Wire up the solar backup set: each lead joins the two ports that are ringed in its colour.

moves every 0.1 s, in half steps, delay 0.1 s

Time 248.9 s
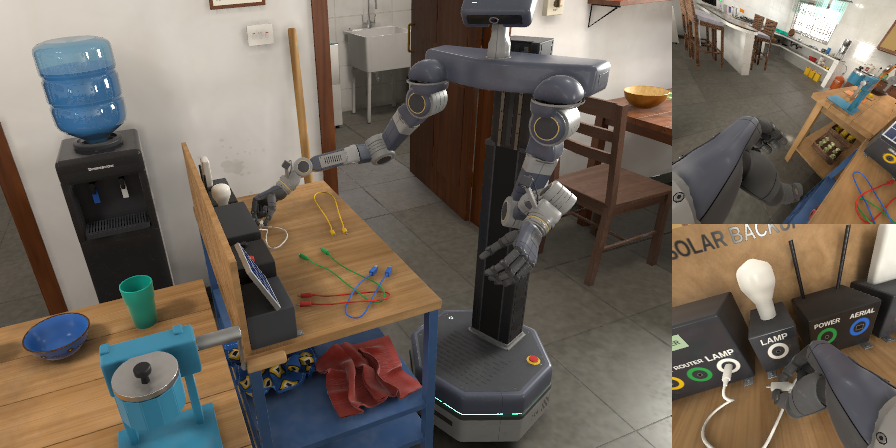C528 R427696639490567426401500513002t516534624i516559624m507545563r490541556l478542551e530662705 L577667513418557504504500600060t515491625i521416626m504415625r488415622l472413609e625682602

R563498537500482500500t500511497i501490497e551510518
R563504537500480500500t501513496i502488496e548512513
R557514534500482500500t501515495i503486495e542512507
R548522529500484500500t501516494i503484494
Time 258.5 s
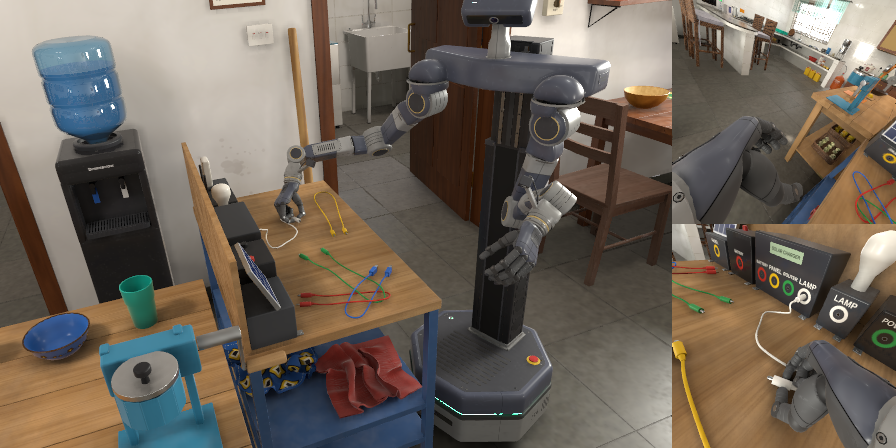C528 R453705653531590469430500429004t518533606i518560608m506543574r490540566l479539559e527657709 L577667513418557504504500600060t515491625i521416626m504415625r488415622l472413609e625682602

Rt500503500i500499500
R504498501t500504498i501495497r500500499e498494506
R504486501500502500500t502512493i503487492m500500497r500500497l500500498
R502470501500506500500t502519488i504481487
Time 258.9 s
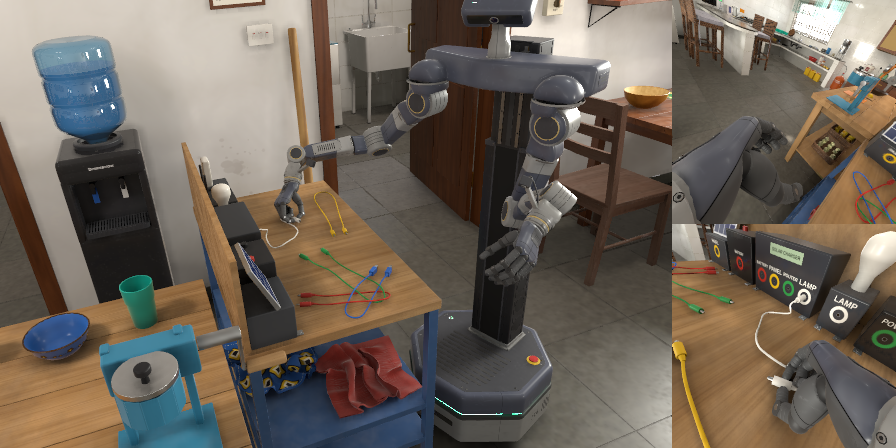C528 R453705653531590469430500429002t517534607i518559609m506543574r490540566l479539559e527656710 L577667513418557504504500600060t515491625i521416626m504415625r488415622l472413609e625682602

R497456497500516500500t502515491i502484490m500500497r500500497l501500497
R493450496500528500500t501510495i500489494m500500497r500500497
R489454495502540501500t501508496i500491495m500500497r500500497l501501497
R487462493502546501500i500491495m500500497r500500497e522498518
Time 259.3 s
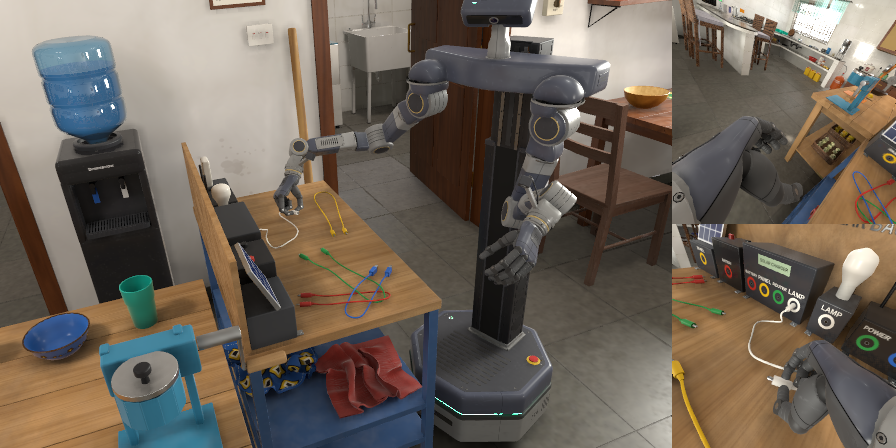C528 R451697652527590466421500438000t517535606i520557608m506543571r490540563l480539556e530655713 L577667513418557504504500600060t515491625i521416626m504415625r488415622l472413609e625682602

R486470492500550500500t502510494i500490494m500500497r500500497l500500498e521498514
R484472492500554500500t502509495i502491495m500500497r500500497l500500498
R486474490500554500500t502510495i502490495m500500497l500500498
R487476488500554500500t501512493i501488493m500500497r499501498
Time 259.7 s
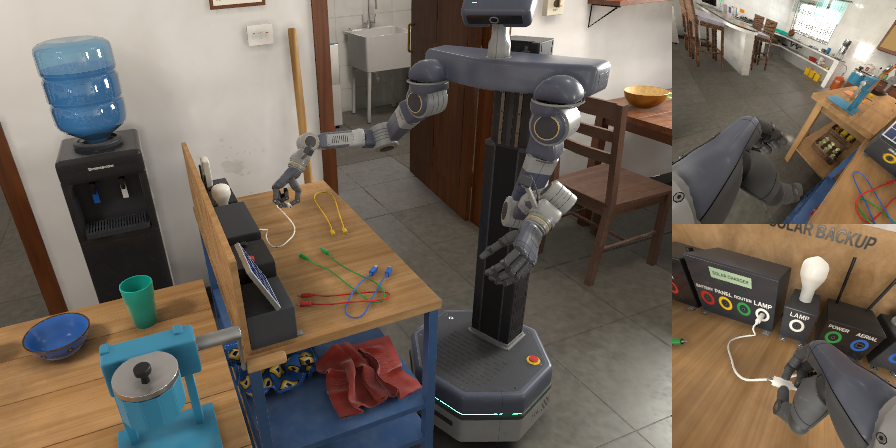C528 R447690651512590459404500472000t517535606i520557608m506544567r491540559l479540553e534655715 L577667513418557504504500600060t515491625i521416626m504415625r488415622l472413609e625681602

R484476490502554501500t502514492i502486492m500501498l500501499
R484480490502554501500t502516490i500485490m500501498
R484486490500556500500t504518489i499484489r500501499l500501499e479518470
R484492490500556500500t504520487i503482487m500501499r500501499e472516466
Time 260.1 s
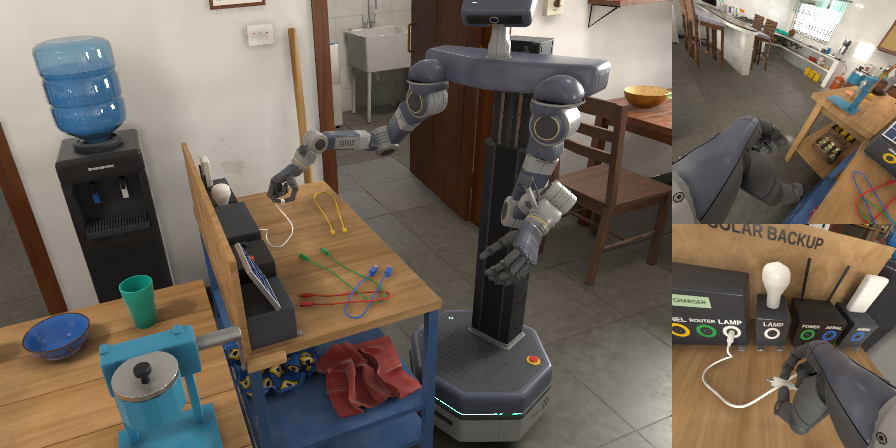C528 R443686648495591458401500512000t516535606i519556608m506544564r490541557l479541552e534658712 L577667513418557504504500600060t515491625i521416626m504415625r488415622l472413609e625681602

R484496490502556501500l500501499e467514458
R484502490502554501500r500501499e463510453
R485506488500554500500t503519488r500502499e459506450
R483508487500554500500t502518489i503483488e454502447
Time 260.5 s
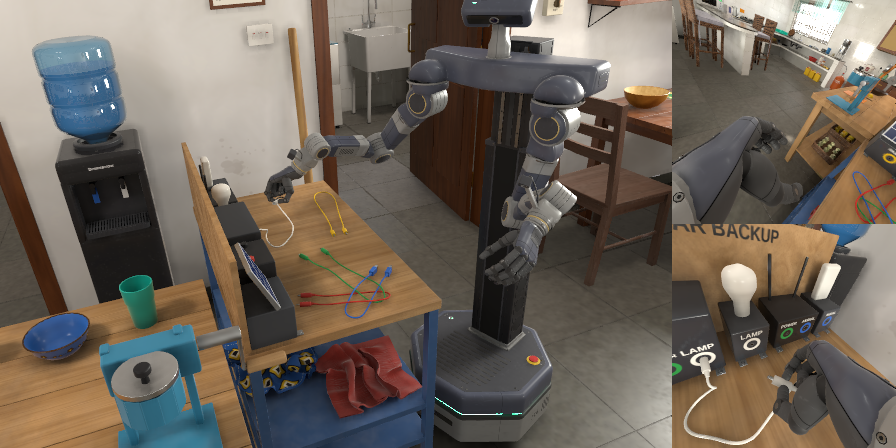C528 R438685646479591464414500552000t518535606i519556608m506545563r490542556l478542551e527661703 L577667513418557504504500600060t515491625i521416626m504415625r488415622l472413609e625682602

R483508487502554501500t502514492i503486491e451496444
R483508487502552501500t501510494i502489493m500500499r499501499e451490444
R483510487500546500500t501508496i502491495e455486445
R482512489500540500500
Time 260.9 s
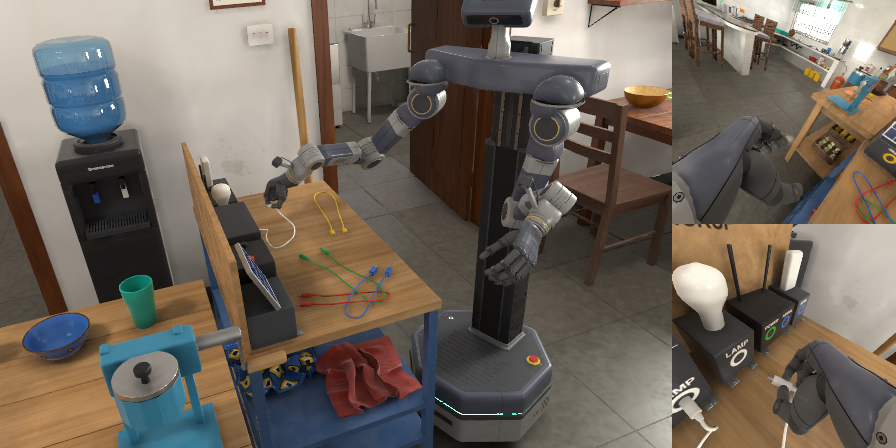C528 R433687643467591476442500581001t517535606i519556608m506545562r490543556l478542551e517661691 L577667513418557504504500600060t515491625i521416626m504415625r488415622l472413609e625682602

R476516488502534501500
R473522487500528500500
R474522487500518500500
R478518490500508500500
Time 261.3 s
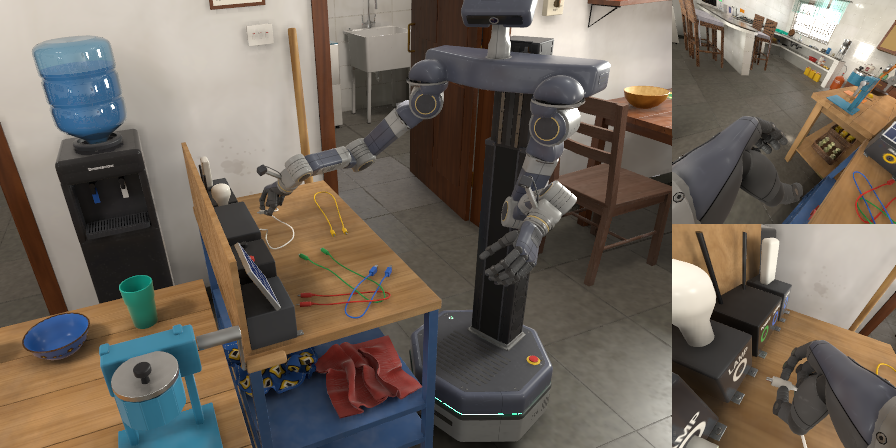C528 R428692641462591486466500594001t517534606i521556608m506545562r489544555l478542551e509658679 L577667513418557504504500600060t515491625i521416626m504415625r488415622l472413609e625682602

R489510495t501509495m500500501
hold
hold
hold
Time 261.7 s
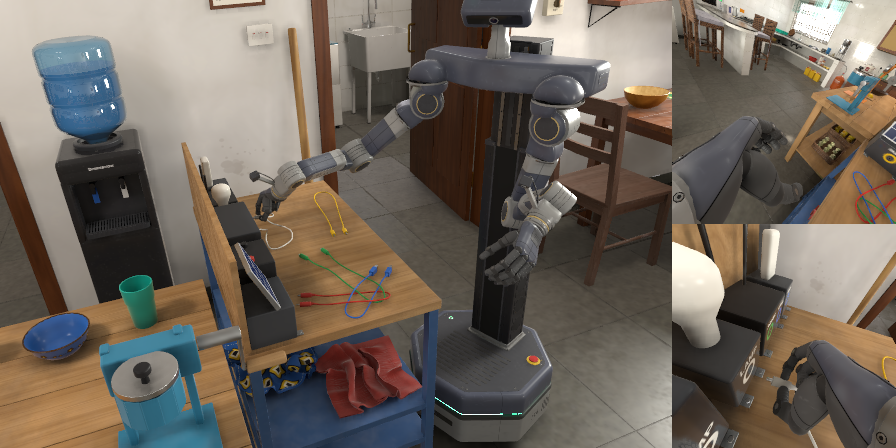C528 R424695640461591487469500595001t517535606i521556608m506545562r489544555l478542551e507657676 L577667513418557504504500600060t515491625i521416626m504415625r488415622l472413609e625682602

R486500498500502500500t502510495i500491494
R470504494500506500500t502511494i500490493
R473502491
R483498493
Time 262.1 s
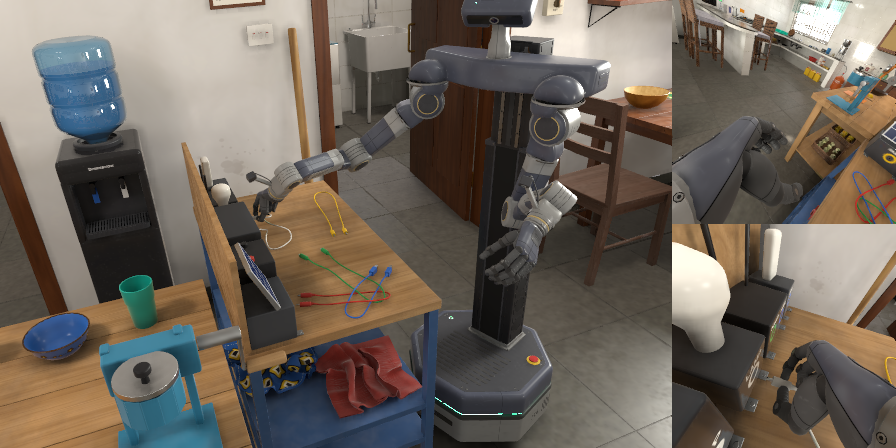C528 R421695639461591488471500596001t517535606i521556608m506545563r489544555l478542551e505655673 L577667513418557504504500600060t515491625i521416626m504415625r488415622l472413609e625682602

R490496497
R495496497
R495498497
R494498498
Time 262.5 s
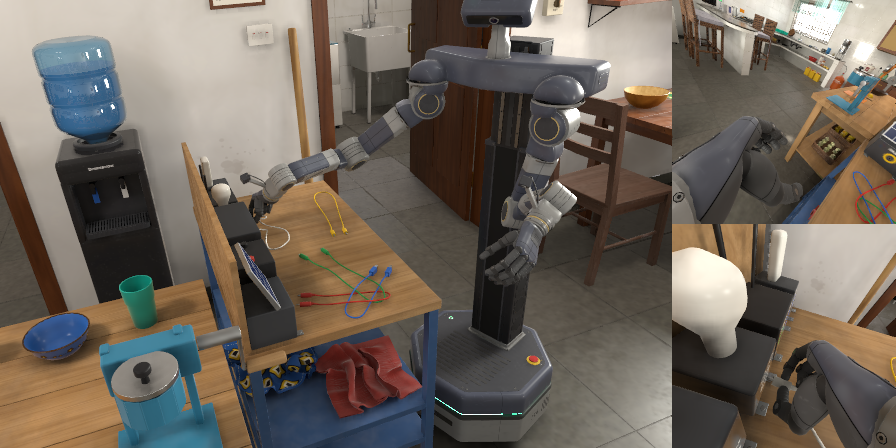C528 R418695638461591488472500596001t517535606i520556608m506545563r489544555l478542551e503653670 L577667513418557504504500600060t515491625i521416626m504415625r488415622l472413609e625682602

R497496497
R497496497t502514493i501487492
R497496497t503516491i502485490
Rt503518489i502483488
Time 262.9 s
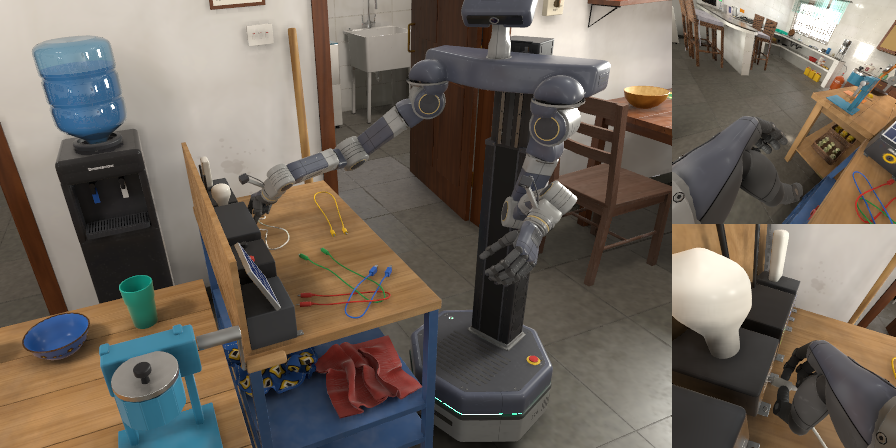C528 R417695638461592488472500596001t517535606i520556608m506545563r489544555l478542551e503652669 L577667513418557504504500600060t515491625i521416626m504415625r488415622l472413609e625682602

Rt504520487i504481486
Rt505523485i505480484
Ri505479483
R498494501
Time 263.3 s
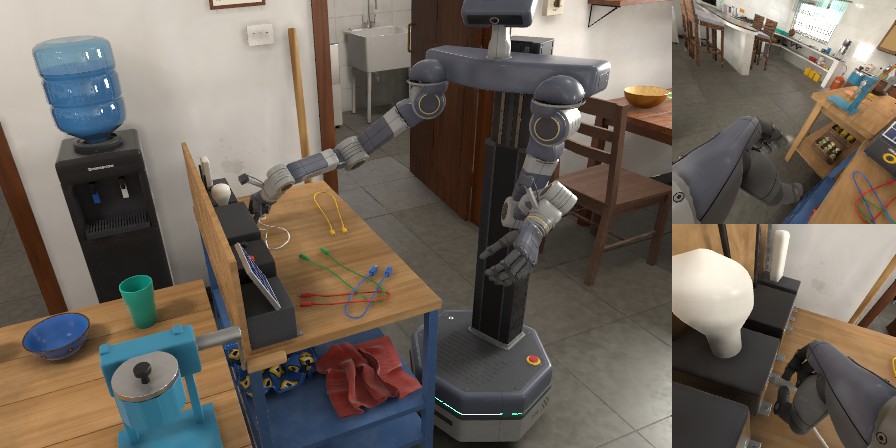C528 R417695637461591488472500596001t517535606i519556608m506545563r489544555l478542551e503652669 L577667513418557504504500600060t515491625i521416626m504415625r488415622l472413609e625682602

R496492501
hold
R494492500
hold
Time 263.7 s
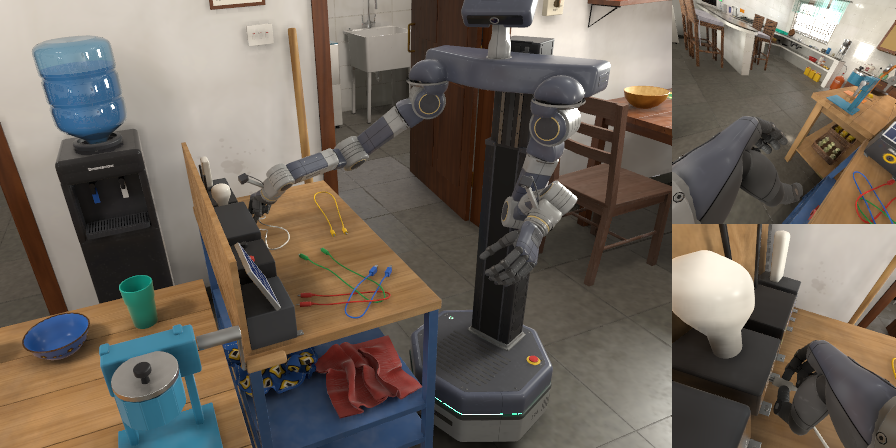C528 R417695637462592488472500596001t517535606i519556608m506545563r489544555l478542551e503652669 L577667513418557504504500600060t515491625i521416626m504415625r488415622l472413609e625682602

R494492498
hold
hold
R492492498
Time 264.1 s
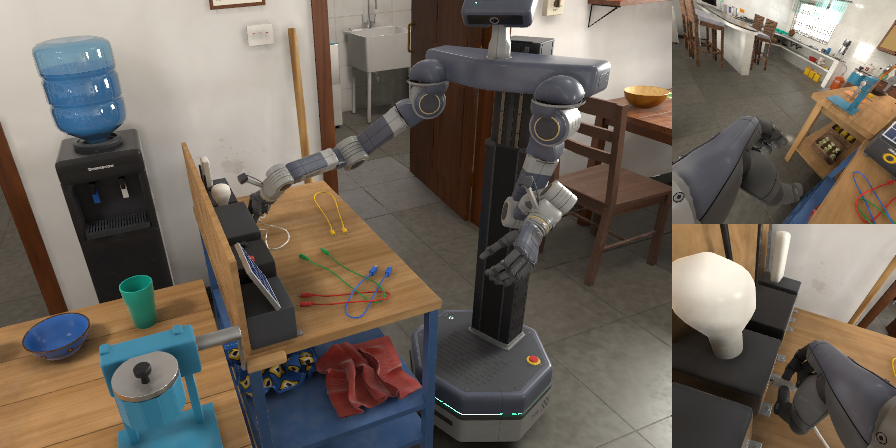C528 R417695637462592489472500596000t516535606i519556608m506545563r489544555l478542551e502652669 L577667513418557504504500600060t515491625i521416626m504415625r488415622l472413609e625682602

R490490497
R490488497
R490490497
R489490495
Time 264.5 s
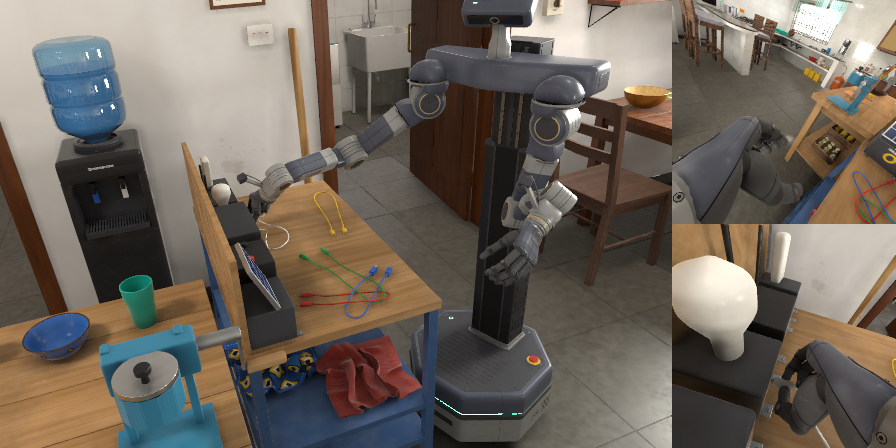C528 R416694637462592489472500596000t516535606i519556608m506545563r489544555l478542551e502651668 L577667513418557504504500600060t515491625i521416626m504415625r488415622l472413609e625682602

hold
hold
R487490493
R486490490
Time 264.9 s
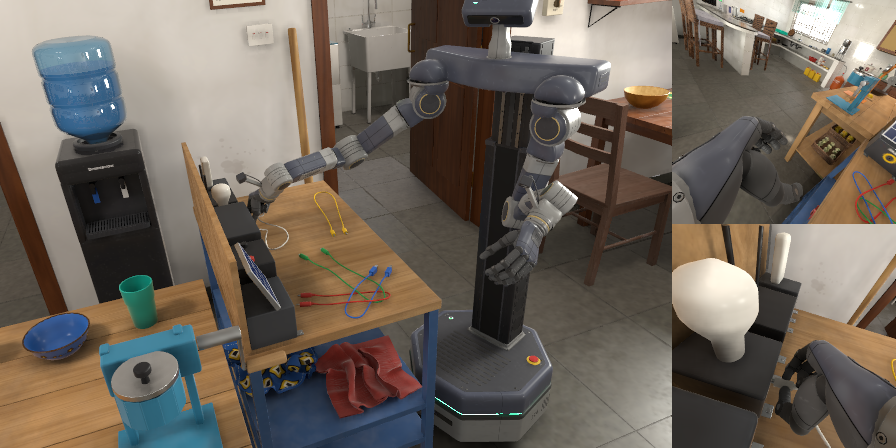C528 R416694637462592489472500596000t515535606i519557608m506545563r489544555l478542551e502651668 L577667513418557504504500600060t515491625i521416626m504415625r488415622l472413609e625682602

R486490490
R488490491
R488490491
R486488490
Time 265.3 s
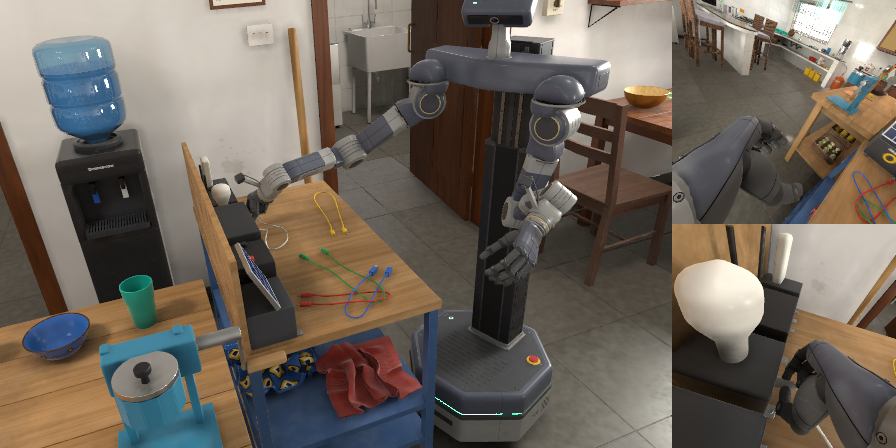C528 R415694637462592489472500596000t515536606i519557608m506545563r489544555l478542551e501650667 L577667513418557504504500600060t515491625i521416626m504415625r488415622l472413609e625682602

hold
hold
R492492492
R495494495
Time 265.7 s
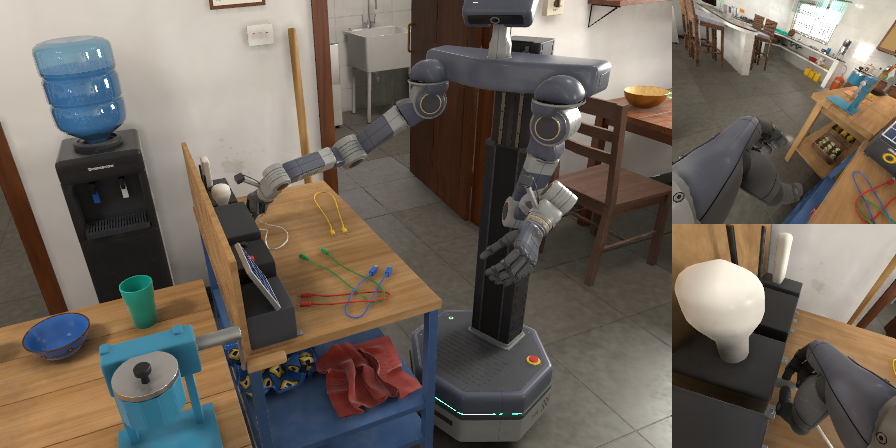C528 R415694636462592489473500596000t514536605i518557608m506545563r489544555l478542551e501650666 L577667513418557504504500600060t515491625i521416626m504415625r488415622l472413609e625682602

R499496498498498506500e501500511
R502498501497498510500
R504498501496498515500
R504498501495500519500
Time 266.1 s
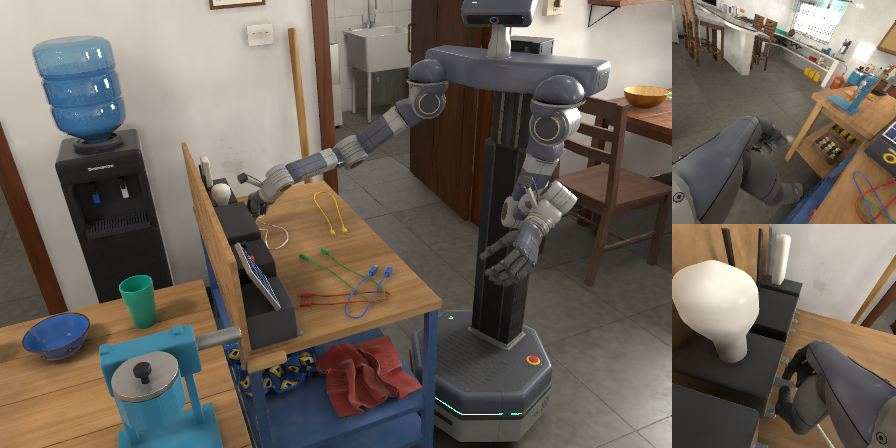C528 R415695637457589487472500596000t516536606i519556608m506545563r489544555l478542551e502651669 L577667513418557504504500600060t515491625i521416626m504415625r488415622l472413609e625682602

R502498501496500514500t505524484i505477483
hold
Rt505522486i505478485
Rt505525483i505476482
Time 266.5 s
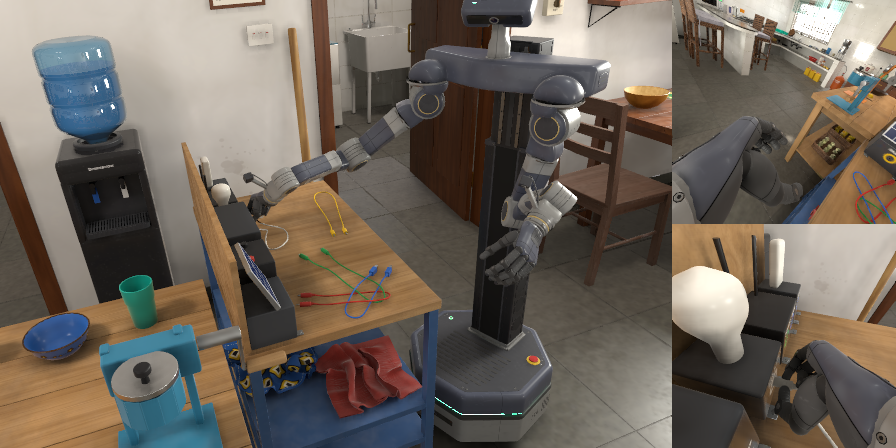C528 R415695637451586486472500596000t516536606i519556608m506545563r489544555l478542551e504654671 L577667513418557504504500600060t515491625i521416626m504415625r488415622l472413609e625682602

hold
Ri506476482 Lt500503500i499497500m500505498r500501500
Lt500509501i498490501m500522489r500516495l501507501
Lt500516500i496483500m501534472r501538478l504530495
Lt500518499i495483498m502533457r502540458l507547473
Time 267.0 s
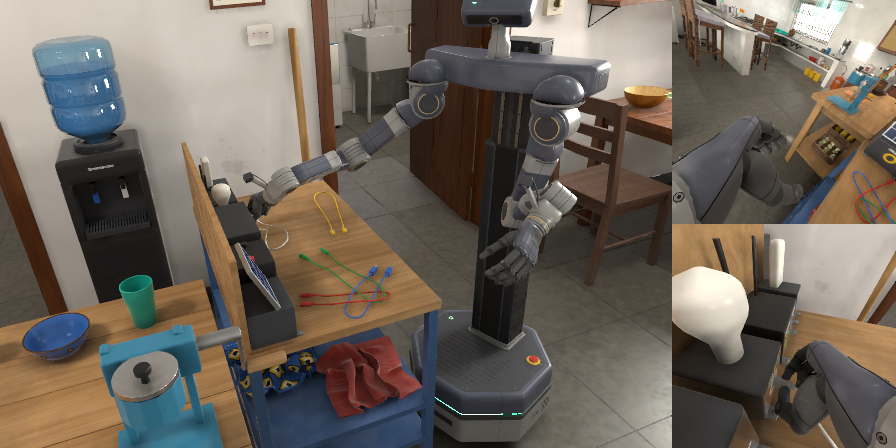C528 R415695637451586486472500596000t515535606i518556608m506545563r489544555l478542551e505654672 L577667513418557504504500600061t515494625i520412626m504423622r488419621l472415609e625682602

Lm502519465r503527456l506538454
Lt500506498r502509470l503517460
Lm500502493
Lm500500495l500499492
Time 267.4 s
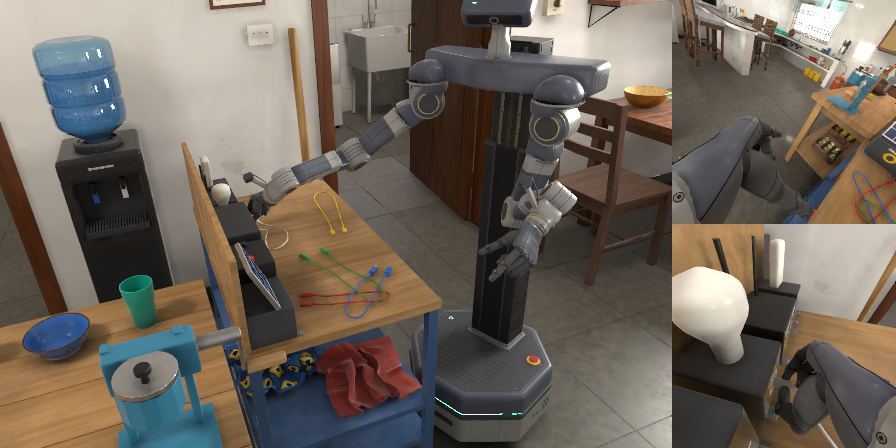C528 R415695637451586486472500596000t515535606i518556608m506545563r489544555l478542551e505654672 L577667513418557504504500600070t515511623i515396624m506456579r490460573l479462568e625682602

Lt500501500r500500498l500499497
Lr500500498l500499497
Rt503514492i503486492 Lt500486501i500508501r500499497
Rt501500500i500499500 L502502501t500483501i500512501l500500499
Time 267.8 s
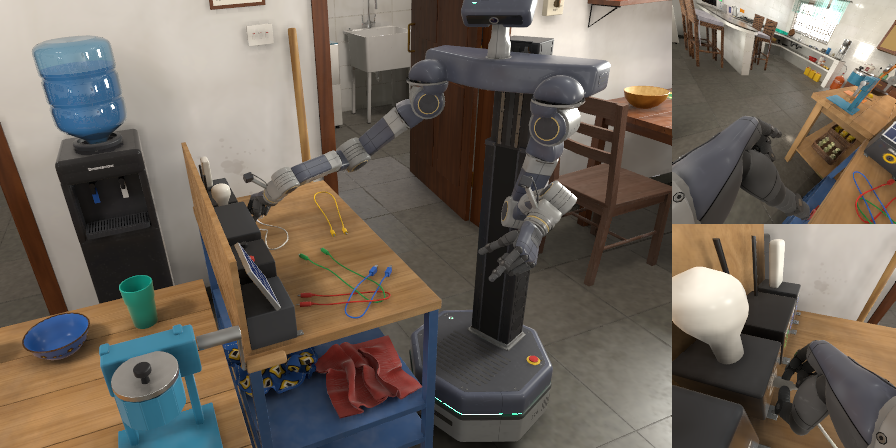C528 R415695637451586486472500596000t515535606i518556608m506545563r489544555l478542551e505654672 L577667513418557504504500600071t515512623i515396624m506456575r490460569l479461561e625682602

R503496503t500498500i500501500 Lt500486501i500511501e511502499
Rt500497500i500503500 L502502501501500498500t500488500i500506499
R503500503t500496500i500503499 L502502501t500487500i500507499
R505500503t500493501i499509499m500499503r500499502l500499501 L502502501t500487500i500509499e508500500
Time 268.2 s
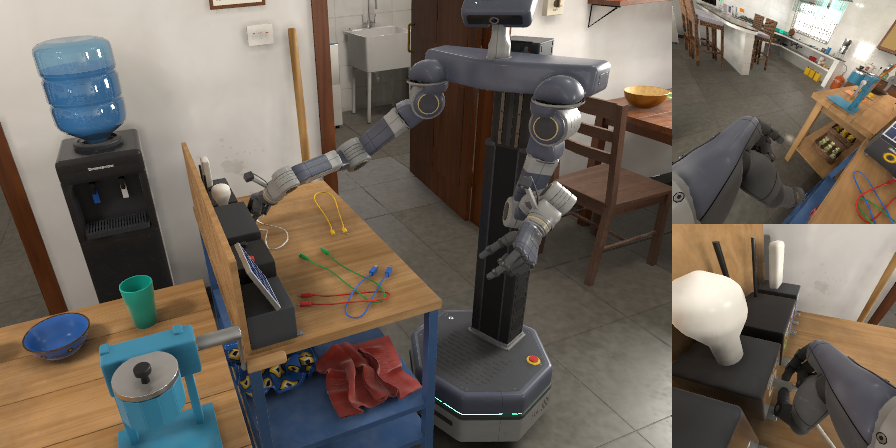C528 R415694637450586485471500596003t515533607i518558609m506545563r489544555l478542551e505654672 L577668513419558504504500600047t515495625i515410626m506456575r490459567l479461560e626682602

R507492504t501493500m500499506r501497504l501497503 L502502501t500489500i500510500e510500501
R510476503t501498500i499505500r500498504l500499504 L504502501t500491500i500512500e509502498
R520458503t502501499m500500506r500499507l501499503 L504504501501500498500t500492500i500512500
R535442509m500500506r500499506l501500506 Lt500501500i500505500
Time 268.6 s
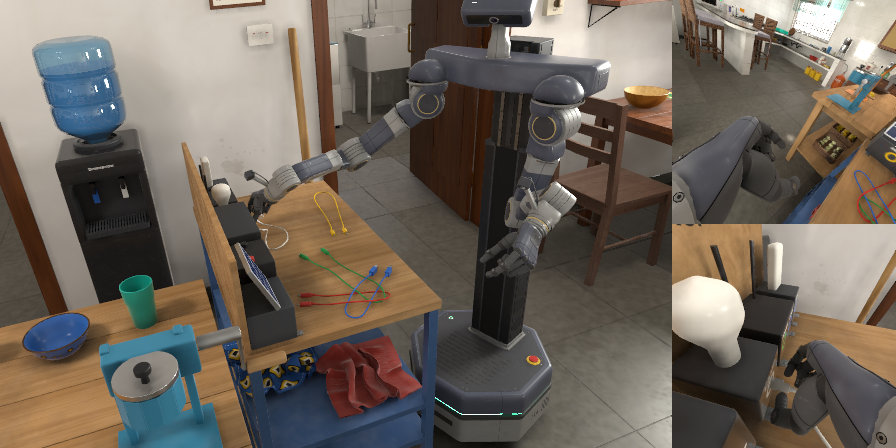C528 R416692637450586486472500596014t516526607i517566608m506544568r490541559l478540553e505654673 L577668513419558504504500600027t515480625i515421626m506456575r490459567l479461560e627682602

R558442509498490501500e519512544 L502502501t501489498i501512498m500500498r500500498l500500499
R583452499493474504500r500500502e544530561 L502504501498500499500t500499500i499503500m500501500r500500499l501500500
R600460489490462508500m500500501r500500502e568546565 Lt501488497i501512497m500500499l500500499
R608466481487454511500e583552561 L504502501501500498500t503474490i504527490m500500498r500500497l500500498
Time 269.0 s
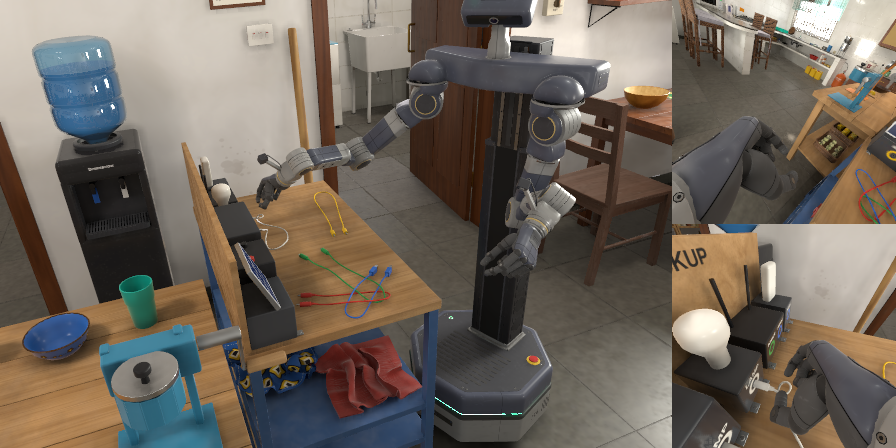C528 R428681638451584479463502593012t517528606i517566608m506544573r490540565l479539559e510658683 L577669513419559504504500600013t515473624i516433625m506456573r490459566l479461559e627682603

R610470473485450510500r500500501e593550555 L504504499t500497499i500504499m500500501r499500500l500500501
R607472470485448510500m500500501e600544545 Lt499510503i498490503r500500501l500500501
R601476469485448510500e604538536 L500504500m500500502r500500502
R594478467485448510500e603530531
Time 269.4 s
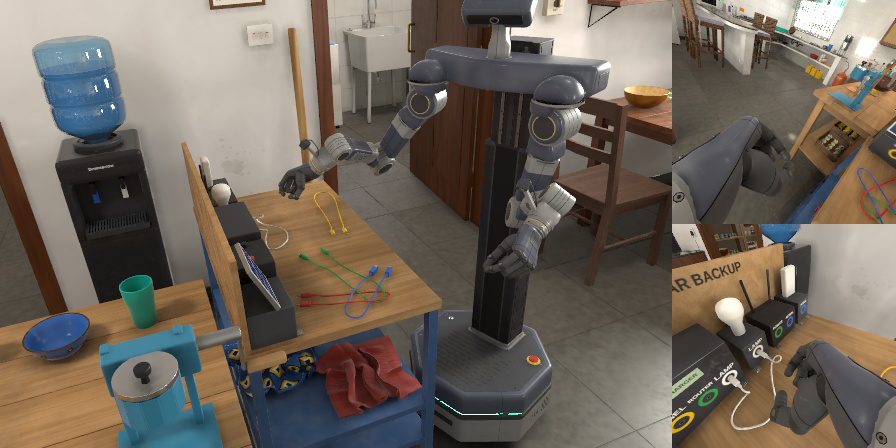C528 R451673632457577453432506573012t517528606i517566608m506544574r490540566l479540559e530669695 L577670513420560504504500600002t516466622i517440623m506457574r490460565l479461559e628682602

R579482465485452510500e588516527 L502502501
R558484470489462510500e551490542 L502502501499500498500
R542490476492470508500e496440588
R539494479492472506500e459394615
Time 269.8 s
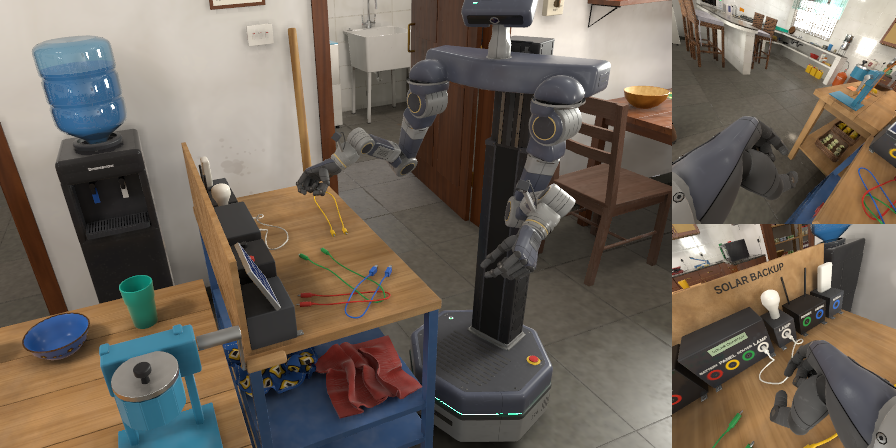C528 R469669624470568433411505545012t517528606i517566608m506544574r490540566l479540559e548672702 L577671513420560504504500600015t515474624i515433625m506457574r490459566l479461559e627682603

R543496478491470504500e453372608 L501500502
R548494475488466505500e462374581 L504502501
R546494475490468506500e474402553
R540494475492472506500e482432530 L502502499
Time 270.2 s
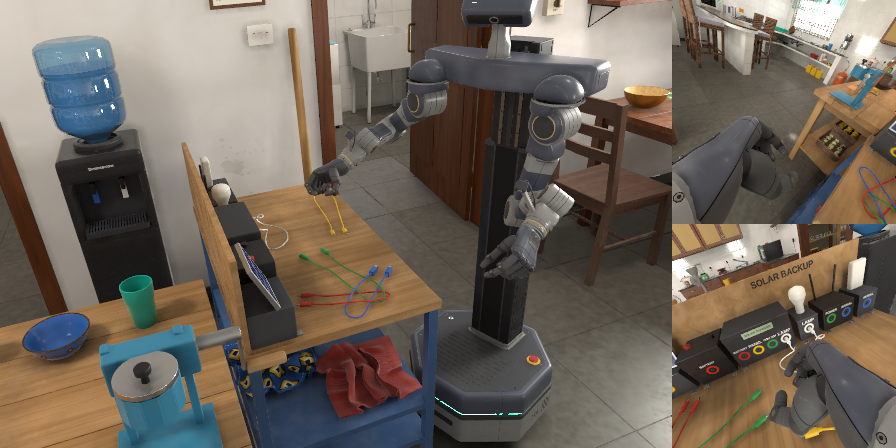C528 R478668619484562423403503523012t517528606i517566608m506544574r490540566l479540559e540647724 L577671513421561504505500600015t515475624i515433625m506457574r490459566l479461559e627682603

R530494479493476504500e489456518 L502502501501500498500
R524496486495482503500e495472511 L502502501
R514498493497490503500e498484506 L502500501
hold
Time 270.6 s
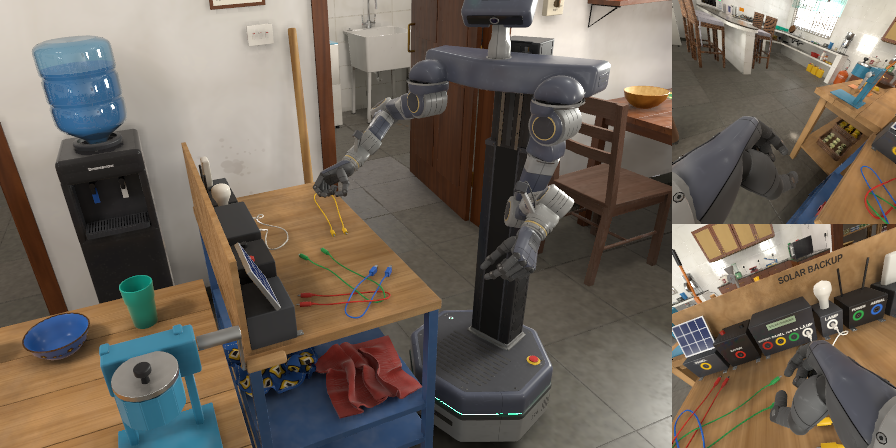C528 R486667614496558419400501505012t517528606i517566608m506544574r490540566l479540559e537636729 L577672513421561504504500600015t515475624i515433625m506457574r490459566l479461559e627682603

hold
hold
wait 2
L506498502
hold
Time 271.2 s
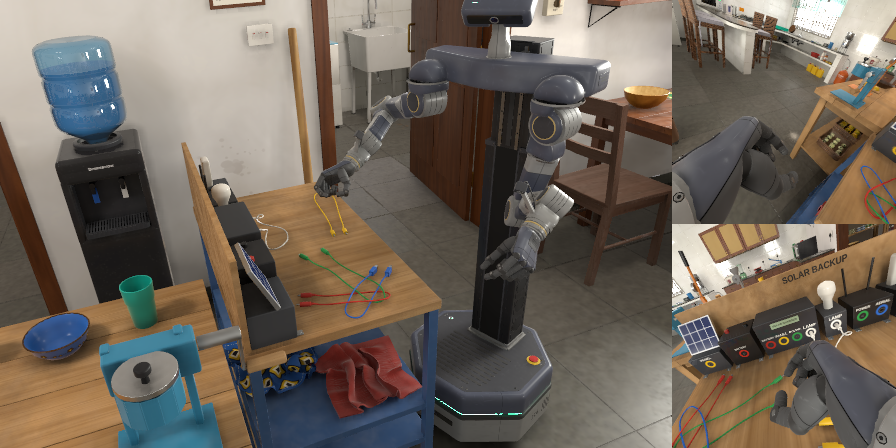C528 R486667614497557418400500504012t517528606i517566608m506544574r490540566l479540559e537635729 L577672513421562504504500600015t515475624i515433625m506457574r490459566l479461559e627682603

R504498501
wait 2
B500499498
B500497490
B500494477
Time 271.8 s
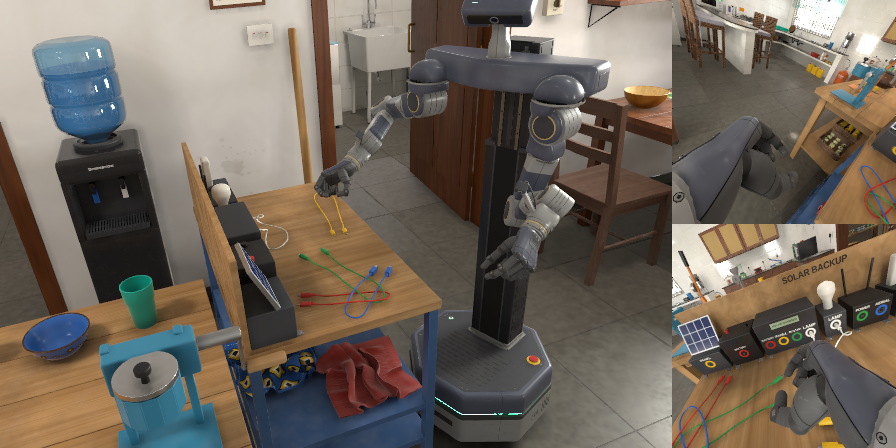C528 R486667614496558418400500504012t517528606i517566608m506544574r490540566l479540559e537635729 L577672513421561504505500600015t515475624i515433625m506457574r490459566l479461559e627682604

B499491463
B499487452
B498484442
B498482434
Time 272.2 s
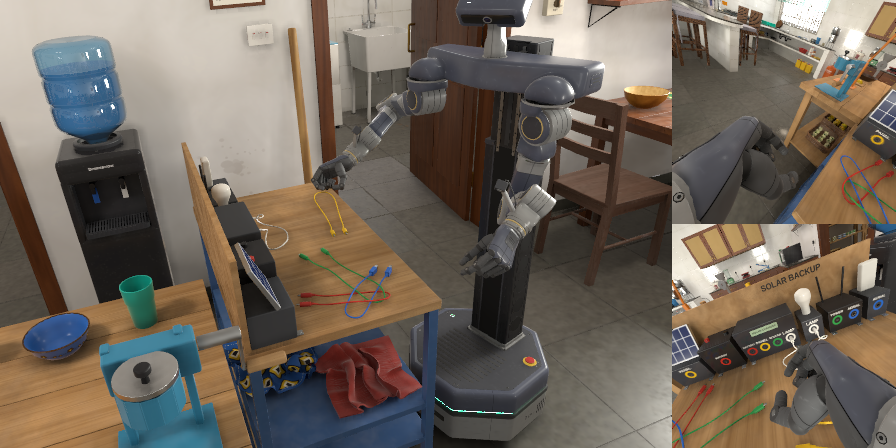C528 R482667630488558419401500515012t517528606i517566608m506544574r490540566l479540559e545635740 L562672520422561512515500599015t515475624i515433625m506457574r490459566l479461559e620682605

B498481429
B498481428
L502500499 B498481428
B498482431
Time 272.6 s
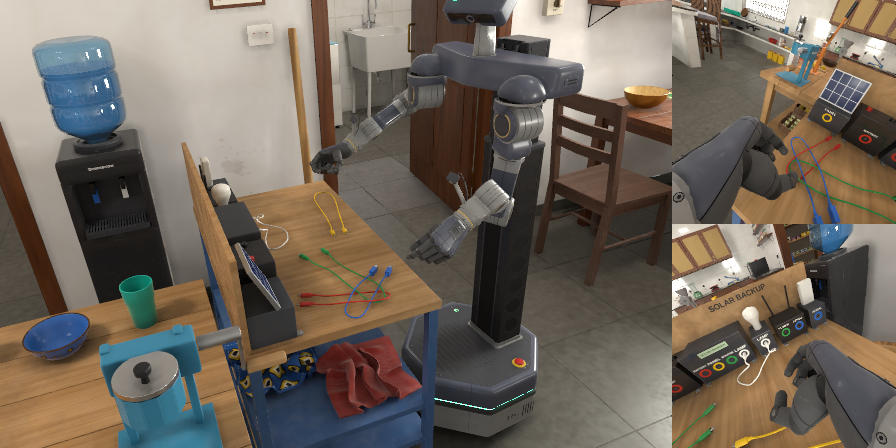C528 R478667666471557423406500535012t517528606i517566608m506544574r490540566l479540559e563635759 L533672542426562528536500593015t515475624i515433625m506457574r490459566l479461559e608682612

R502498499 B498483436
B498485444
B499488454
B499491467
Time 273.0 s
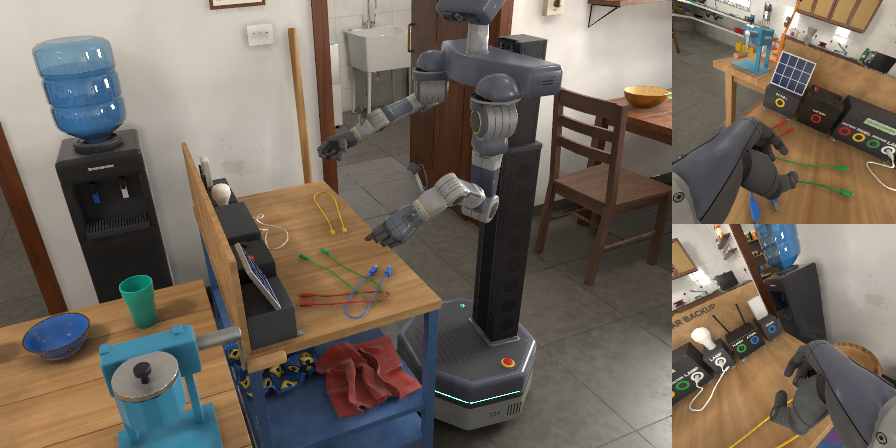C528 R482667699457557431415500553012t517528606i517566608m506544574r490540566l479540559e584635774 L511672566433562542553500585015t515475624i515433625m506457574r490459566l479461559e599682620

B500495480
hold
hold
hold
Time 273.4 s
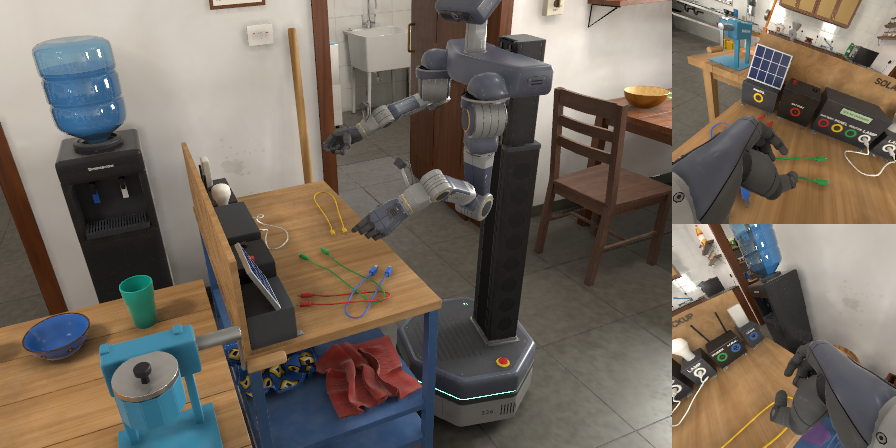C528 R485667710452557434419500559012t517528606i517566608m506544574r490540566l479540559e591635777 L505672575437562547559500581015t515475624i515433625m506457574r490459566l479461559e596682623

hold
hold
L504500491500512500500
L508504479498524499500
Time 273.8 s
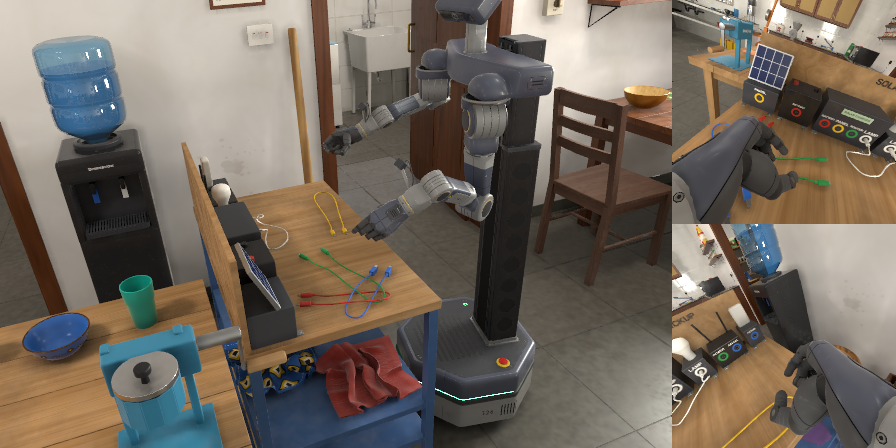C528 R485667709452557434419500559012t517528606i517566608m506544574r490540566l479540559e591635777 L505672575436561547559500581015t515475624i515433625m506457574r490459566l479461559e596682623

L509506467498536499500
L510508461498544499500
L513508458498550499500
R502498499 L513506460498552499500
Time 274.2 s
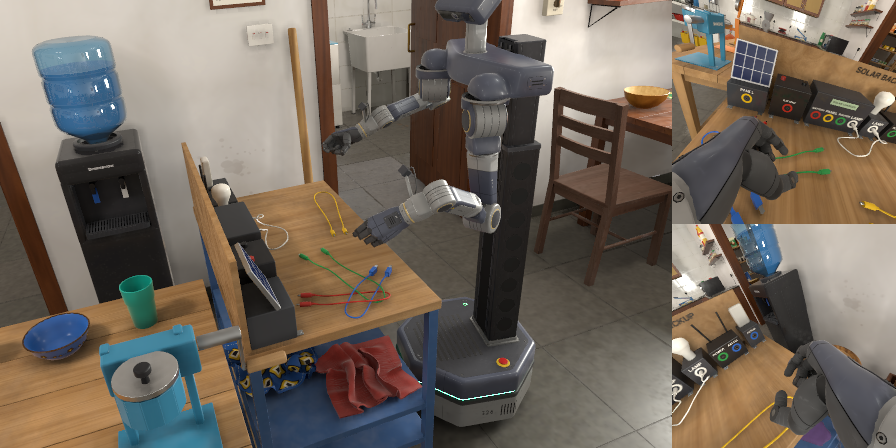C528 R485667709452557434419500559012t517528606i517566608m506544574r490540566l479540559e591635777 L506673569451563560578500563015t515475624i515432625m506457574r490459566l479461559e598684601

L513504460498554499500
L513506460498554501500
L510506461498552501500e489450392
L510506461498552499500
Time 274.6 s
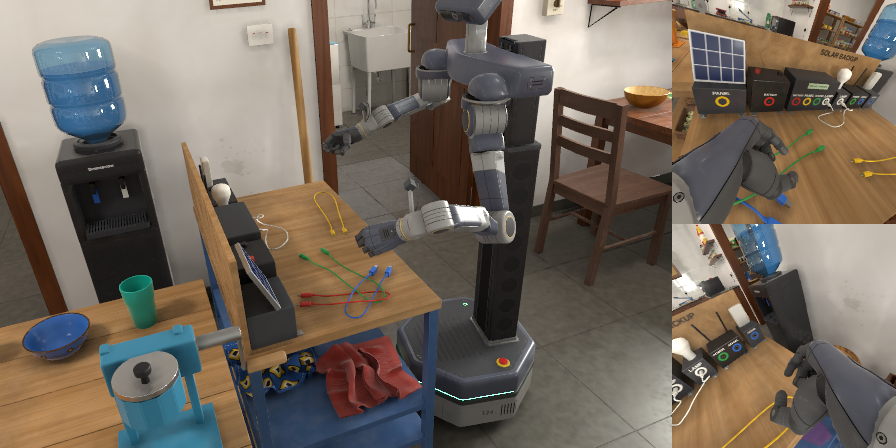C528 R485667709452558434419500559012t517528606i517566608m506544574r490540566l479540559e591635777 L510675561479564574596501526015t515475624i515432625m506457574r490459566l479461559e599677574

L512506462496552499500
L509508465496550499500
L510510471498546499500
L510514478498540499500
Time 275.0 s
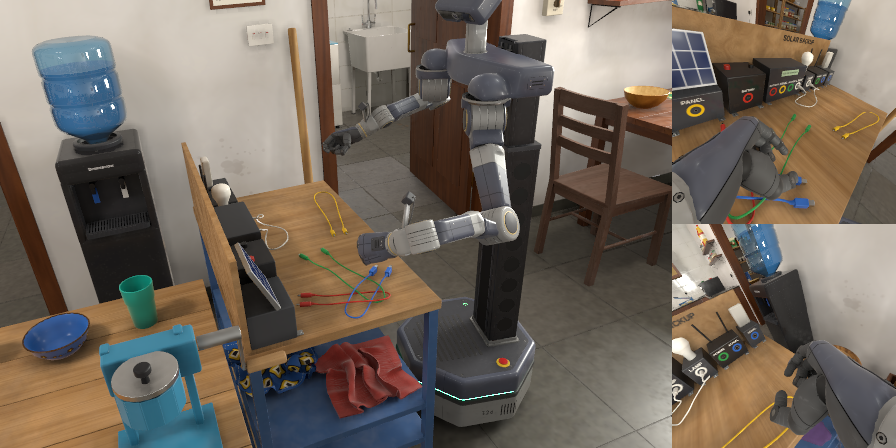C528 R485667709452558434419500559012t517528606i517566608m506544574r490540566l479540559e591635777 L513677552510566575599500487015t515475624i515432625m506457574r490459566l479461559e592664554

L510526484498534501500
L510534492498528501500
L510536501498516499500
L509532506498508499500
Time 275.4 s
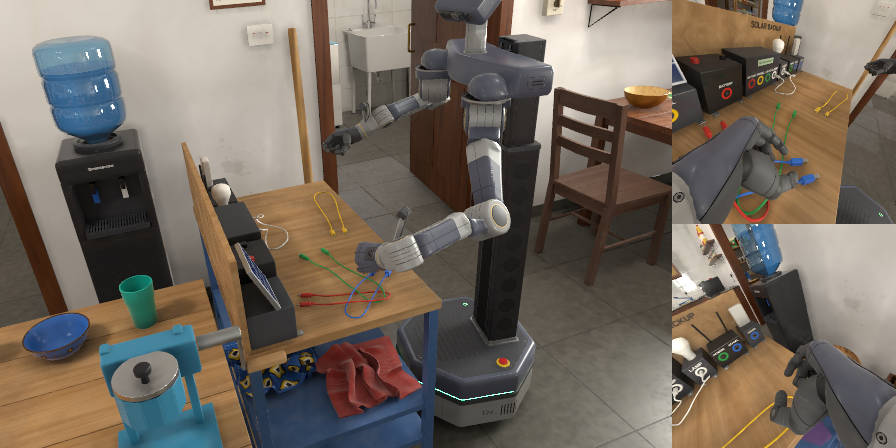C528 R485667709452558434419500559012t517528606i517566608m506544574r490540566l479540559e591635777 L516682548529567569592501461015t515475624i515432625m506457574r490459566l479461559e584657548

L505518505
hold
L502500501
hold
hold
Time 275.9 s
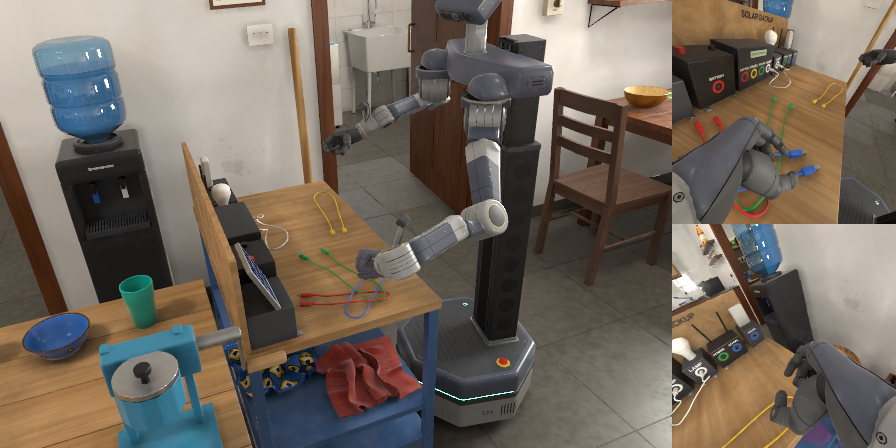C528 R485667709452558434419500559012t517528606i517566608m506544574r490540566l479540559e591635777 L517687549532567567590500457015t515475624i515432625m506457574r490459566l479461559e583657548

hold
hold
L501498502
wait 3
L509500519500498500500
